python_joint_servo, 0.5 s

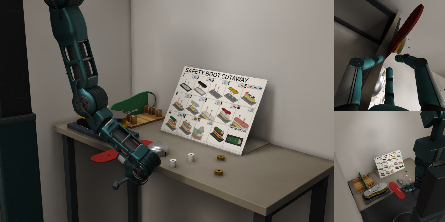R joints 55 7 49 35 -93 -141, 293 2 66, 25 97 0, 1 0 100, 33, tips 0 -25 152, 21 12 152, -21 12 152. Torso joints 756. Base. Camera -418 -1321 662, 53 80 -27, 84 -55 0
arm.servo_j([0.956, 0.118, 0.851, 0.618, -1.615, -2.459])
arm.gripper.move(0.033)
arm.move_thumb(0.000, -0.025, 0.152)
arm.move_index(0.021, 0.012, 0.152)
arm.move_middle(-0.021, 0.012, 0.152)
torso.move(0.756)
base.move(0.000, 0.000, 0.000)

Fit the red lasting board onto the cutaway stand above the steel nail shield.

arm.servo_j([0.946, 0.114, 0.856, 0.620, -1.615, -2.459])
arm.move_thumb(0.000, -0.026, 0.152)
arm.move_index(0.021, 0.012, 0.153)
arm.move_middle(-0.022, 0.012, 0.152)
base.move(0.000, 0.000, -0.001)
